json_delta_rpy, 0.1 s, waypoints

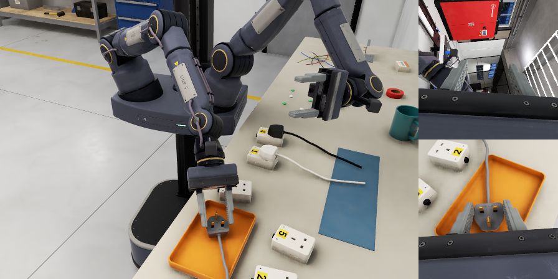R 599 302 43, 70 32 -64, 42 -91 0, 48. L 431 431 284, 72 -68 16, -21 1 98, 66. Camera 1128 431 613, -80 -23 -55, -28 96 1

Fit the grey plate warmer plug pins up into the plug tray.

{"right": {"position": {"x": -14.7, "y": -7.3, "z": 28.8}, "rotation": {"roll": 0.2, "pitch": -0.2, "yaw": 0.0}}, "left": {"position": {"x": 0.2, "y": -0.1, "z": 0.0}, "rotation": {"roll": 0.0, "pitch": 0.6, "yaw": 0.0}}}
